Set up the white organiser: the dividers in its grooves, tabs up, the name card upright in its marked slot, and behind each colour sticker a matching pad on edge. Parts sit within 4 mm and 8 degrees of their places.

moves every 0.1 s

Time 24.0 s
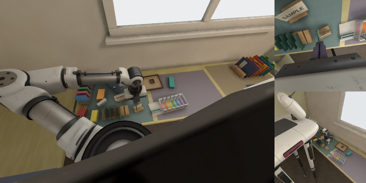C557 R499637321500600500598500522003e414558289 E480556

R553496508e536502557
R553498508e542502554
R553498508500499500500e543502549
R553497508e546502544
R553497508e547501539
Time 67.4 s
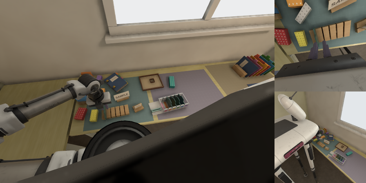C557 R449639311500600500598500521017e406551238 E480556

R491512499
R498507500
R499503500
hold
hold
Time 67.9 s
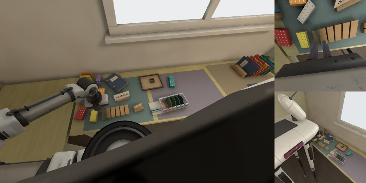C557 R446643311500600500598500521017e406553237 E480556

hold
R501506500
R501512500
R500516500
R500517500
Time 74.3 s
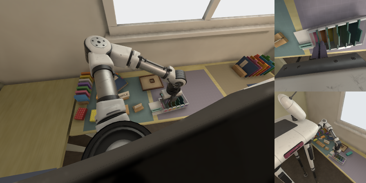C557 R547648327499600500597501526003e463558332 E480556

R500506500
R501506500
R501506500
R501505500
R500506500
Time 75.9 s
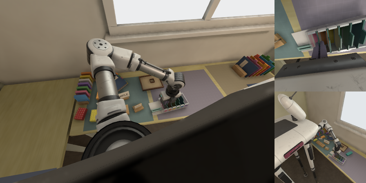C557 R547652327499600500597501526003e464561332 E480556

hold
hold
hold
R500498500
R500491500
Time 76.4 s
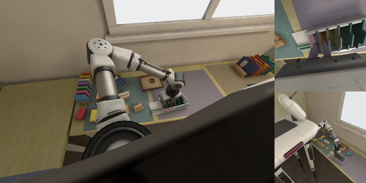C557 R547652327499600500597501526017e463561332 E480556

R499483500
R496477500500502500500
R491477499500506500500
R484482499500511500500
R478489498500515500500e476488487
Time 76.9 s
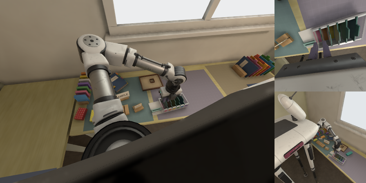C557 R543641327499600500599500517017e458556329 E480556

R477494497500518500500
R478496497500519500500
R479497498500518500500
R480498498500518500500
R482499498500518500500
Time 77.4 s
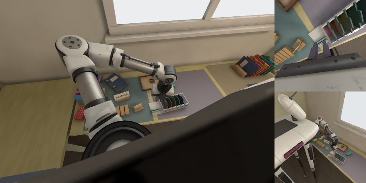C557 R533639326500600501599500488017e446553322 E480556

R482499498500518500500
R482499498500518500500e483497487
R482499498500519500500e485497487
R483500499500519500500e484498487
R483500498499518500500e482499486
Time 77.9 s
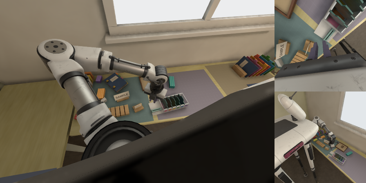C557 R522639325500600501588500452017e437553315 E480556

R482501498499518500500
R481501498500518500500
R481501498500518500500
R481502498500519500500
R480503498500519499500
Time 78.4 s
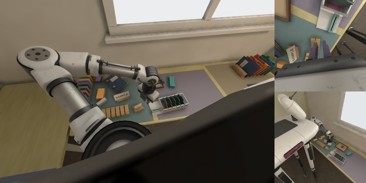C557 R512639324500600500567500426017e428553307 E480556

R478505497500518499500e483500479
R477508497500516500500e486500481
R480511498500514500500e488502484
R487513499500509500500
R493512499500504500500
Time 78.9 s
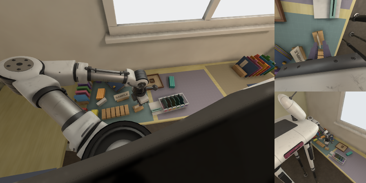C557 R502644322501600500545500411017e421555298 E480556

R497508499
R499504500
hold
hold
R498505501
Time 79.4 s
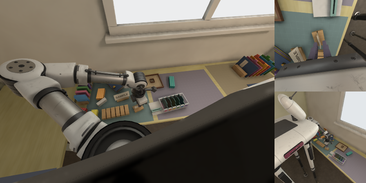C557 R501646322500600500544500410017e420556298 E480556

R496510502
R497515502
R499517501
R500513500
R500508500
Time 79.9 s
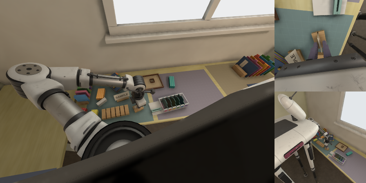C557 R500653323500600500544499410017e420561299 E480556

hold
R500501500
hold
R500500500500500500495
hold
hold
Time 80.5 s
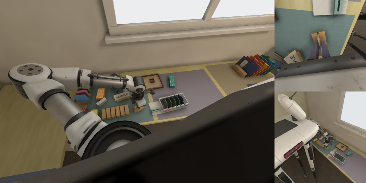C557 R500654323500600500544500410012e420561300 E480556

R500500500500500500497
hold
R500500500500500500497
hold
R500500500500500500497
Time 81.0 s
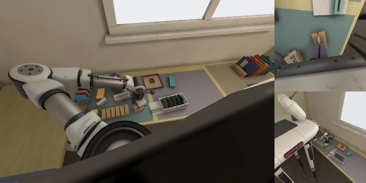C557 R500654323500600500544500410003e420561300 E480556

hold
hold
R500494500500500500505
R501487499
R506482499e504486501
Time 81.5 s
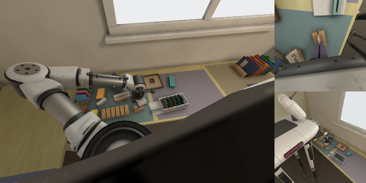C557 R500650323500600500544500410003e420560299 E480556

R514480498500502500500
R529483496500505500500
R541487494500508500500
R548491493500509500500
R548495493500510500500e541502540
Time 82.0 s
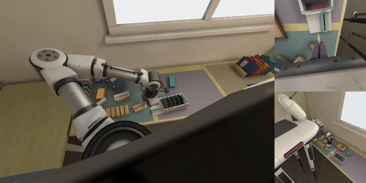C557 R519643320500600500534500406003e431557311 E480556

R543503493500508500500e541504536
R536510495500506500500e535508529
R522514497
R509513498500502500500
R502508500
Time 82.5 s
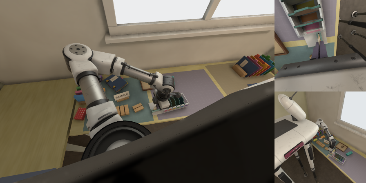C557 R532648318500600500525500403003e447561324 E480556

R501504500
hold
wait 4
R499501500
R497502500
R497503500
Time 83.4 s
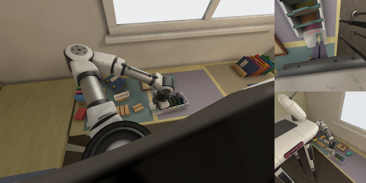C557 R532649318500600500526500403003e447562325 E480556

R498504501
hold
R500502500
hold
R500502500
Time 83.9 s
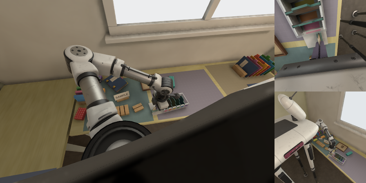C557 R531650318500600500526500403003e446563325 E480556

R500502500
R500502500
R500502500
R500504500
R500507500
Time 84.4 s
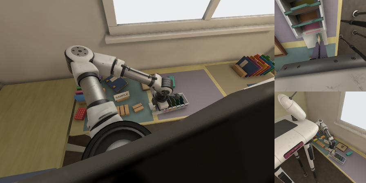C557 R531651319499600500525500403003e447563325 E480556

R500509500500500499500
R500500500500500499500
hold
hold
hold
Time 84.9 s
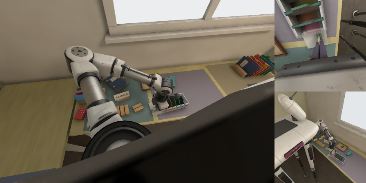C557 R531651318500600500525500403003e446563325 E480556

hold
hold
R500499500
R500497499
R500497499
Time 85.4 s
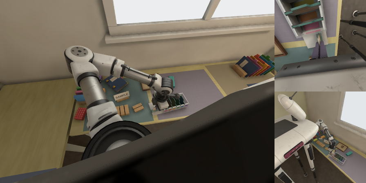C557 R531650318500600500525500403003e446563325 E480556

hold
hold
R500501500
hold
R500502500
hold
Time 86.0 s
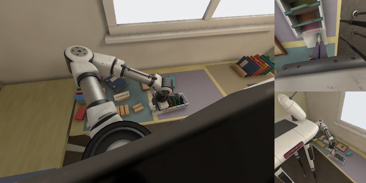C557 R531651318500600500525500403003e446563325 E480556

R500502500
hold
R500502500
R500503500
R500506499
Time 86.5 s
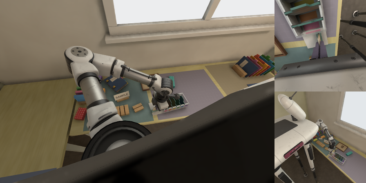C557 R531651318500600501525501403003e446563325 E480556

R500508499499500500500
R500500500500500500500
R500500500499500500500
hold
hold
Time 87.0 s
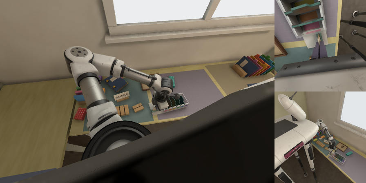C557 R531651318500600500526500403003e446564325 E480556

hold
hold
R500500499
R500498499
R500497500
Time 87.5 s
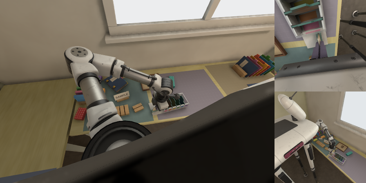C557 R531651318500600500526500403003e446564325 E480556

hold
R500499500
R500500500
R500501500
R500502500
R500502500
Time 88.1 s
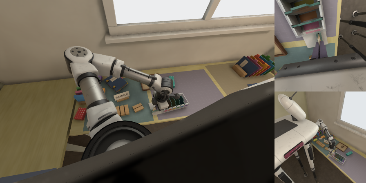C557 R531651318500600500526500403003e446563324 E480556

R500502500
hold
R500502500
R500502500
R500504499
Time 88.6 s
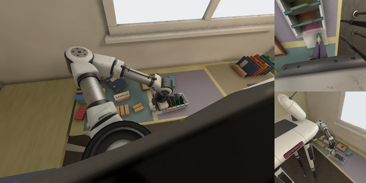C557 R531651318500600501526501403003e446564325 E480556

R500507499
R500509499
R500500500
R500500499
hold
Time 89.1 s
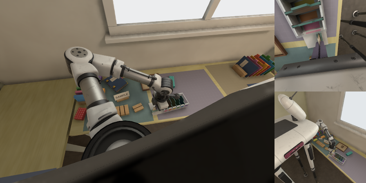C557 R531651318500600500526500403003e446564324 E480556

hold
hold
hold
R500501500
hold
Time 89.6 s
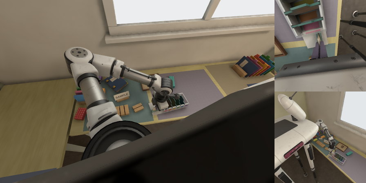C557 R531651318500600500526500403003e446564325 E480556

hold
R500502500
hold
hold
hold
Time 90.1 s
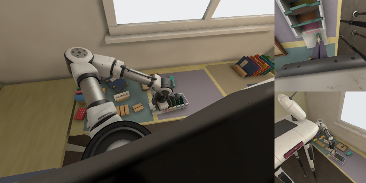C557 R531651318500600500526500403003e446564325 E480556

R501501501
R501501500
R500502499
hold
R500500500
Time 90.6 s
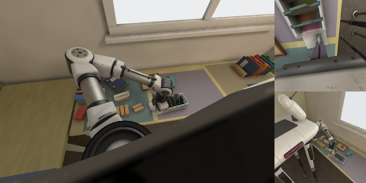C557 R531651318500600500526500403003e446565325 E480556

R500501501
R500502501
R500502500
hold
R500501500
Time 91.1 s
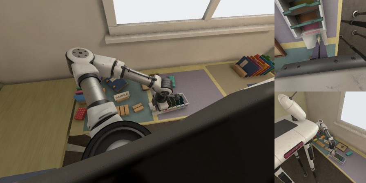C557 R531652318500600500526500403003e446565325 E480556

R500502500
R500502500
R500502500
R500502500
R500502500
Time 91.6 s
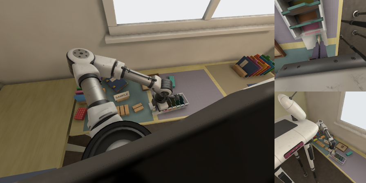C557 R531653318500600500526500403003e446566325 E480556

R500502500
hold
R500502500
R499502500
R499502500
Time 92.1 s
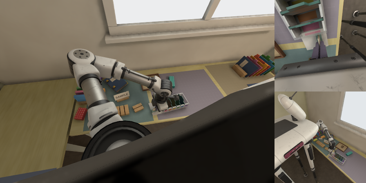C557 R531654318500600500526500403003e446566325 E480556

R500502500499500501500
hold
R500502499
R499503499
R499503500500500500500
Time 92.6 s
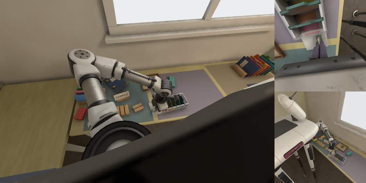C557 R531654318500600500526500403003e447567325 E480556

hold
R500502499
R500502499500500500500
R500500500
hold
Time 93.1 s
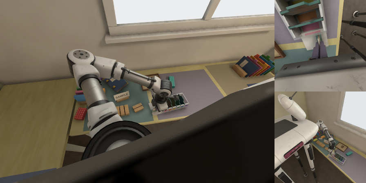C557 R531654318500600500526500403003e446567325 E480556

hold
hold
hold
R500500500500500500513
hold
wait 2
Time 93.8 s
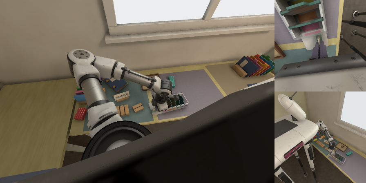C557 R531654318500600500526500403004e446567325 E480556

hold
hold
hold
R500494500
R500486501
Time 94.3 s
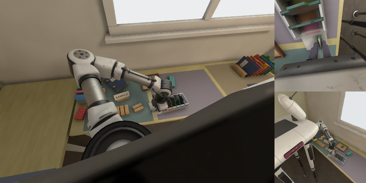C557 R531654318500600500526500403016e446566325 E480556

R496479502500499500500
R492476503500498500500
R478478508500495500500
R463482513500492500500e464483468
R453488516500489500500e458485460
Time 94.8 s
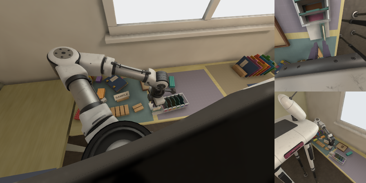C557 R522642321500600500532500405016e436559316 E480556

R450492517500487500505e460490457
R449494518500486500500e462494455
R448495518500485500521e468493455
R448496518500483500500
R449497518500482501526
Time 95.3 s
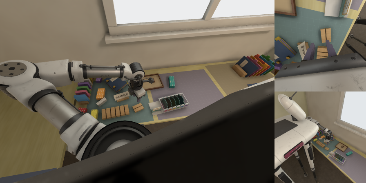C557 R495639331501600500556500417037e417555293 E480556

R449497518500482501500
R448497518500482501528e485497466
R449496517500482500500e489497470
R449496517500482500515e491497473
R449497518500482500500e493499478
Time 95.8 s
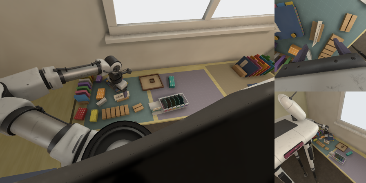C557 R468637340501600500580500440088e409554276 E480556

R449497518500481501500e495501483
R450497517500481501500e496499485
R449497517500482500500
R448496518500482500500
R449497518500483501500
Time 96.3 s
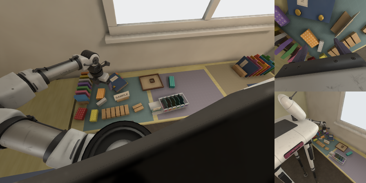C557 R441635349501600500595499470088e407555268 E480556

R449497518500483501500e500501501
R448497518500484501500e500502502
R448498518500485501500e500506505
R449502517500487500500e500509508
R453506516500489500500e501510512
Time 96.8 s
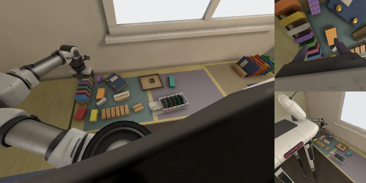C557 R413634358501600500600499498088e407558270 E480556

R458510515500490501500e501513512
R471513510500493501500e501512511
R485514505e501507506
R495510502e500506502
R499505501e500503501
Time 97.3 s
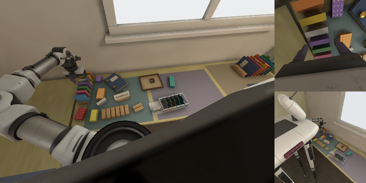C557 R400639363500600500600500508088e407563275 E480556

hold
hold
hold
hold
R499504500
R499509500
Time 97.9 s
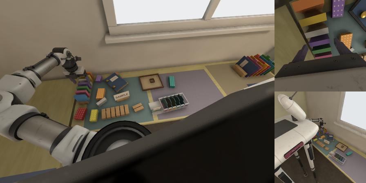C557 R400640363500600500600500508088e407564275 E480556

R499514499
R500516499
R500513500
R500508501
hold
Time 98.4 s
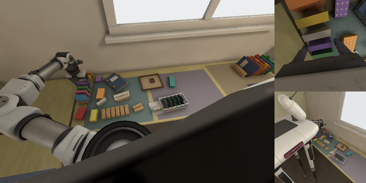C557 R400647363500600500600500508088e407568276 E480556

hold
R500500500500499500497
R500500500500499500497
hold
hold
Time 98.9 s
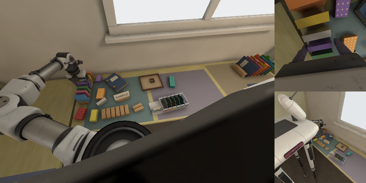C557 R400647363500600500600500509088e407568276 E480556

R500500499500500500497
R500500500500500500497
R500500500
R500500500500500500497
hold
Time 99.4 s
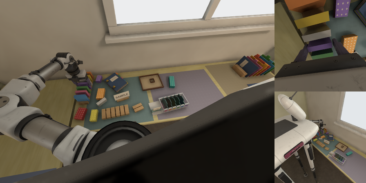C557 R400647362500600500600500509079e407568276 E480556

R500500500500500500497
hold
R500500500500500500497
hold
R500500500500500500497
hold
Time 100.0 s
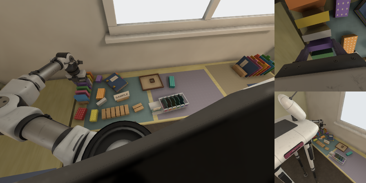C557 R400647362500600500600500509073e407568276 E480556

R500500500500501500497
R500500500500501500497
R500500500500500500497
R500500500500499500497
R500500500500500500497
R500500500500500500497
